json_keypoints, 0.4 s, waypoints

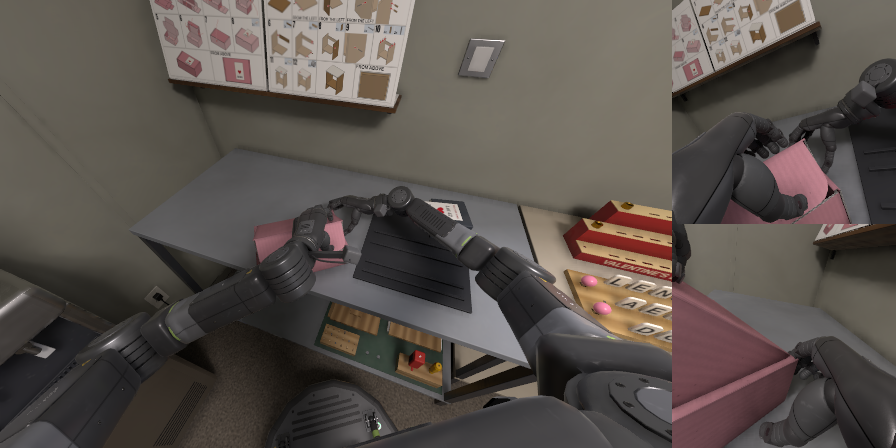R 588 -130 844, -2 56 -83, 77 54 34, 70, tips 15 4 124, 21 90 126, 4 89 125, -12 89 122, -28 92 108. L 458 -81 954, 40 -37 -84, -88 9 -46, 61, tips 16 -8 124, 21 -84 125, 4 -84 125, -13 -85 121, -28 -87 109. Base. Head -12 44. Camera 92 -18 1381, 67 -15 -73, -21 -98 1
{"right": {"points": [591.1, -197.6, 943.0, 553.7, -154.5, 828.2, 623.2, -106.0, 859.3], "thumb": [15.1, 4.2, 124.4], "index": [20.9, 90.0, 125.5], "middle": [4.4, 88.9, 125.1], "ring": [-12.4, 89.5, 121.7], "little": [-27.8, 91.7, 108.4]}, "left": {"points": [410.8, -36.6, 1054.3, 422.7, -77.7, 935.1, 494.3, -85.2, 972.4], "thumb": [15.7, -8.1, 124.3], "index": [20.7, -84.3, 125.0], "middle": [3.8, -84.1, 125.5], "ring": [-12.9, -84.8, 121.5], "little": [-27.6, -86.6, 109.1]}, "base": [0.0, 0.0, 0.000], "head": [-0.209, 0.777]}

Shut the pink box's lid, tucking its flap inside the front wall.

{"right": {"points": [591.3, -197.7, 943.1, 554.2, -154.4, 828.3, 623.2, -106.2, 859.2], "thumb": [15.2, 4.3, 124.4], "index": [21.0, 89.5, 126.1], "middle": [4.5, 88.8, 125.2], "ring": [-12.3, 89.7, 121.7], "little": [-27.7, 91.7, 108.5]}, "left": {"points": [411.3, -36.4, 1052.3, 425.5, -77.5, 933.6, 495.5, -84.9, 971.3], "thumb": [13.9, -10.0, 124.3], "index": [20.6, -84.4, 125.0], "middle": [3.9, -84.1, 124.6], "ring": [-12.9, -85.0, 121.5], "little": [-27.5, -86.6, 109.1]}, "base": [0.0, 0.1, 0.001]}
